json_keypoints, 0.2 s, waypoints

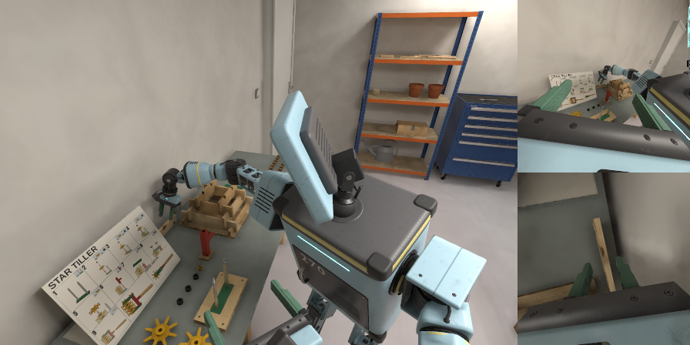R 264 -813 98, 28 -6 -96, 51 -83 20, 42. L 453 69 526, -19 -98 -7, -98 19 -3, 110. Base. Camera 623 306 927, -57 -67 -48, -76 65 -1
{"right": {"points": [230.2, -806.4, 213.2, 248.3, -787.2, 92.0, 280.4, -839.3, 104.7]}, "left": {"points": [475.5, 186.7, 534.6, 389.4, 81.2, 524.5, 517.1, 56.8, 528.1]}, "base": [0.0, 0.0, 0.000]}

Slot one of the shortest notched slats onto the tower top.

{"right": {"points": [234.5, -805.0, 197.5, 249.8, -789.4, 75.5, 281.4, -841.6, 88.8]}, "left": {"points": [475.4, 186.7, 534.7, 389.3, 81.2, 524.6, 516.9, 56.8, 528.2]}, "base": [-0.2, -0.1, 0.000]}
